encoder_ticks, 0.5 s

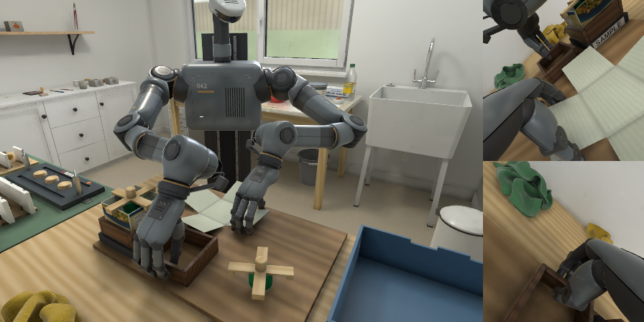R joints 66 20 -55 64 28 -84 76, 737 -57 46, 0 0 -100, 91 -42 0, 15, tips 17 29 123, 25 62 125, 6 59 125, -14 60 121. L joints 34 55 -42 123 47 -67 29, 548 105 32, 1 0 -100, -82 57 -1, 91, tips 17 8 123, 28 -98 125, 6 -100 125, -17 -96 121. Torso joints 546. Camera 1181 109 467, -91 -3 -40, -3 100 -1
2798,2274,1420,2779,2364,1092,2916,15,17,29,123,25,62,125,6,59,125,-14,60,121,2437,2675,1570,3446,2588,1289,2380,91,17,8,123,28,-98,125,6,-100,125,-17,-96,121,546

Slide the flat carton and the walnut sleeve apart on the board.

2799,2274,1419,2777,2364,1093,2916,4,16,34,123,24,53,125,6,57,125,-13,54,121,2437,2674,1569,3445,2588,1290,2379,71,17,-6,126,27,-87,126,6,-92,125,-17,-93,121,546
